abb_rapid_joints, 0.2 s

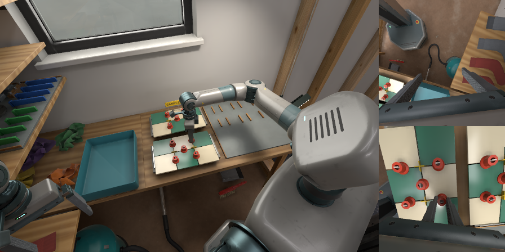R joints 82 29 -82 100 -97 95 22, 606 -114 69, 0 0 -100, 74 -67 0, 27. L joints -4 120 16 113 121 -88 27, 435 479 315, 0 0 -100, 0 100 0, 128. Torso joints 611. Base. Camera 88 289 817, 56 -43 -70, -65 -75 -6
T_ROB_R: MoveAbsJ [81.6,29.1,-81.9,99.9,-96.8,95.0,22.3], vmax, fine, tool0;
T_ROB_R: g_MoveTo 26.7;
T_ROB_L: MoveAbsJ [-4.5,119.7,15.7,112.5,121.1,-87.6,27.1], vmax, fine, tool0;
T_ROB_L: g_MoveTo 128.0;
Set_torso [610.6];
Set_base [0.0,0.0,0.0];

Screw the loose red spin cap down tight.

T_ROB_R: MoveAbsJ [80.5,29.0,-80.4,100.0,-97.5,96.3,56.2], vmax, fine, tool0;
T_ROB_R: g_MoveTo 22.8;
